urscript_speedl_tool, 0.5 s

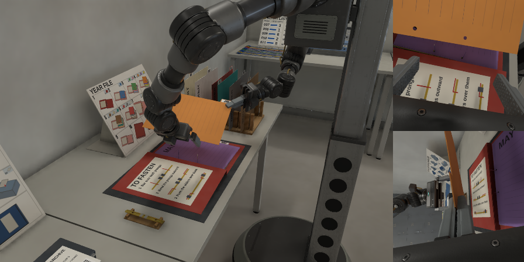R 133 494 1265, -86 23 -46, 2 91 42, 1. L -44 545 1068, 28 71 65, 92 0 -40, 110. Base. Camera 690, 0 43 90, 100 -1 0

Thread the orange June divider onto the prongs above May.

speedl(in_tool([-0.081, 0.141, -0.020, 0.03, 0.14, 0.34]), a=5) # right
rq_move(254) # right
speedl(in_tool([0.000, 0.000, 0.000, 0.00, 0.00, 0.00]), a=5) # left
rq_move(0) # left
set_base([0.000, 0.000, 0.000])
